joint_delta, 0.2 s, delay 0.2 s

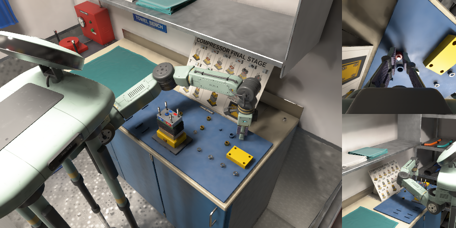R joints 21 106 88 74 -105 -96 -21, 533 -516 35, 0 0 -100, -97 -26 0, 16. Torso joints 618. Base. Camera -229 -675 912, 59 40 -70, 48 -87 -9

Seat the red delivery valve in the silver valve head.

R497508490502495489503492
